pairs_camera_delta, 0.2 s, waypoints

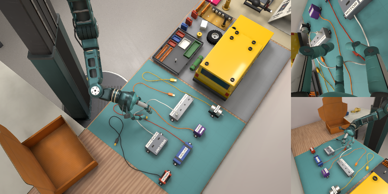R 2 68 1264, 72 45 54, -64 12 76, 30, tips 0 -23 153, 20 12 153, -20 12 152. Base. Camera 2056, 0 -39 -92

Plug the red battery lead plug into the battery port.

position x=+18 y=+9 z=+20 rotation rx=-0.2 ry=+0.1 rz=+0.1 thumb thumb_x=+0 thumb_y=+0 thumb_z=+0 index index_x=+0 index_y=+1 index_z=-1 middle middle_x=+0 middle_y=+0 middle_z=+0
